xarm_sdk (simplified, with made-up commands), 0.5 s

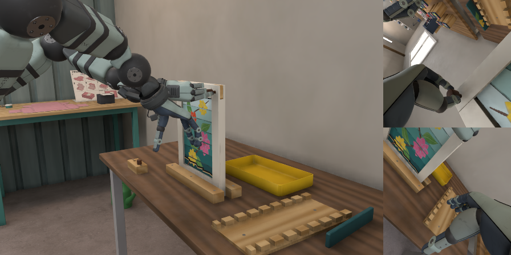R 502 -234 220, 0 0 -100, 100 0 0, 81, tips 13 -10 103, 18 89 104, 3 90 105, -11 90 102. L 666 -119 318, 100 0 0, 0 100 1, 6, tips 13 -25 105, 13 -49 106, 6 -38 53, -8 -36 47. Base. Camera 163 -909 422, 48 85 -21, 87 -50 -3
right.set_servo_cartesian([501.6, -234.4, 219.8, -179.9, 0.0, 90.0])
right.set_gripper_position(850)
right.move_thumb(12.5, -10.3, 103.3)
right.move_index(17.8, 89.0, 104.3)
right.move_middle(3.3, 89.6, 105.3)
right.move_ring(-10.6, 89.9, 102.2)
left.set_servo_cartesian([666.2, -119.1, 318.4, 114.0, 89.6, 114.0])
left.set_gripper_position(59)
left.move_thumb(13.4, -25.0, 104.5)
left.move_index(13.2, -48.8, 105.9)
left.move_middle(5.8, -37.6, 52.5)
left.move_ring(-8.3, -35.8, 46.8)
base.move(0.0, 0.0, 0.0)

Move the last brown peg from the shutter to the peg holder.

right.set_servo_cartesian([501.2, -234.4, 220.0, -179.9, 0.1, 90.0])
left.set_servo_cartesian([660.5, -119.4, 318.7, 113.0, 89.6, 113.0])
left.set_gripper_position(0)
left.move_thumb(15.8, -41.3, 99.5)
left.move_index(16.1, -31.8, 98.6)
left.move_middle(5.8, -37.0, 53.1)
left.move_ring(-8.3, -35.6, 47.0)
base.move(0.1, 0.0, 0.0)
